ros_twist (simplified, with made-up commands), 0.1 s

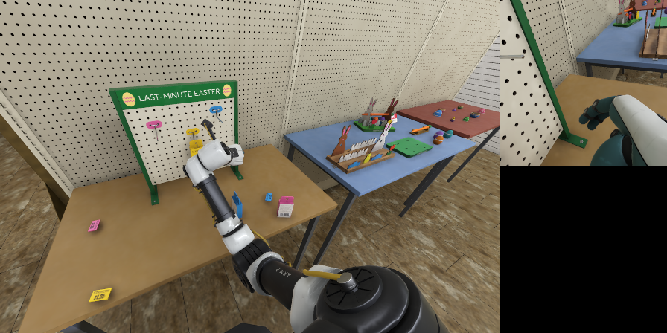R 601 -391 1020, 70 -7 -71, -12 -99 -1, 71, tips 15 4 125, 24 90 125, 7 90 125, -10 40 66, -22 39 60. Base. Head -41 35. Camera 84 -60 1438, 59 -53 -61, -65 -76 3

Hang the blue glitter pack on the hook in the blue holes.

twist: {linear: {x: -0.004, y: -0.002, z: 0.001}, angular: {x: 0.00, y: 0.00, z: 0.00}}
gripper: {position: 0.071}
thumb: {thumb_x: 0.000, thumb_y: 0.000, thumb_z: 0.000}
index: {index_x: 0.000, index_y: 0.000, index_z: 0.000}
middle: {middle_x: 0.000, middle_y: 0.000, middle_z: 0.000}
ring: {ring_x: 0.000, ring_y: 0.000, ring_z: 0.000}
little: {little_x: 0.000, little_y: 0.000, little_z: 0.000}
cmd_vel: {linear: {x: -0.094, y: -0.181}, angular: {z: 0.15}}
head: {pan: 0.00, tilt: 0.00}
